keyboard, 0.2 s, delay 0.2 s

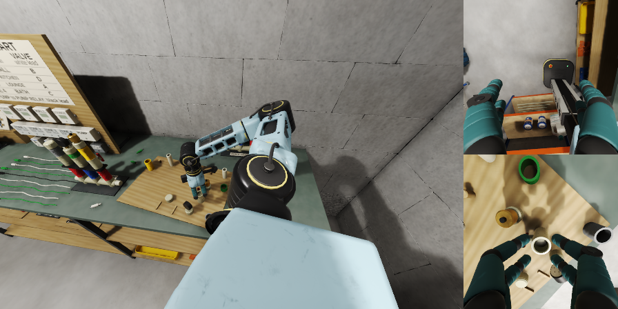R -144 582 390, 0 100 0, 36 0 -93, 32, tips 19 -24 131, 19 24 131, -19 24 131, -19 -24 131. L -301 267 -269, 0 100 0, 27 0 96, 112, tips 19 66 131, 19 -66 131, -19 -66 131, -19 66 131. Base. Head -74 43. Camera 663, 0 68 73, 100 0 0

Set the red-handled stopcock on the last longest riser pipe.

R> f1 x6 thumb 0 -2 1 index 0 4 2 middle 0 5 2 ring 0 -5 2
